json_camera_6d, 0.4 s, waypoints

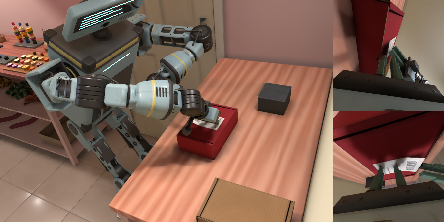R 173 38 1123, 46 31 83, -82 -21 53, 30. L 103 3 1177, 73 57 -38, 14 -67 -73, 13. Base. Camera 1672, -15 -79 -59
{"right": {"position": [0.173, 0.038, 1.123], "rotation": [-0.336, 0.928, -0.162, -0.824, -0.206, 0.529], "gripper": 0.030}, "left": {"position": [0.103, 0.003, 1.177], "rotation": [0.672, -0.475, 0.568, 0.141, -0.671, -0.728], "gripper": 0.013}, "base": [0.000, 0.000, 0.000]}

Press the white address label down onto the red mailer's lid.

{"right": {"position": [0.174, 0.045, 1.128], "rotation": [-0.339, 0.925, -0.172, -0.824, -0.204, 0.529], "gripper": 0.030}, "left": {"position": [0.096, -0.014, 1.164], "rotation": [0.665, -0.458, 0.591, 0.309, -0.551, -0.775], "gripper": 0.000}, "base": [0.000, 0.000, 0.000]}
